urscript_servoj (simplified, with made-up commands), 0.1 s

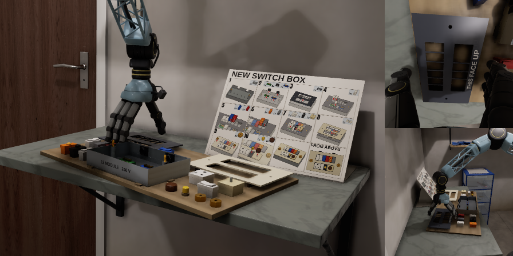R joints 37 64 46 80 -51 58 -147, 834 -142 53, -1 0 -100, -98 22 1, 152, tips 0 -100 171, 30 94 176, 0 96 175, -30 97 174. Torso joints 528. Camera -355 -970 374, 86 46 -20, 48 -88 4
servoj([0.6459, 1.1250, 0.8065, 1.4003, -0.8821, 1.0054, -2.5577])
rq_move(0)
set_thumb([0.000, -0.100, 0.171])
set_index([0.030, 0.094, 0.176])
set_middle([0.000, 0.096, 0.175])
set_ring([-0.030, 0.097, 0.174])
set_torso([0.528])

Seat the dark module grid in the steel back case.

servoj([0.6405, 1.1384, 0.7962, 1.3980, -0.8891, 0.9917, -2.5544])
set_thumb([0.000, -0.097, 0.173])
set_index([0.030, 0.088, 0.178])
set_middle([0.000, 0.092, 0.178])
set_ring([-0.030, 0.093, 0.177])
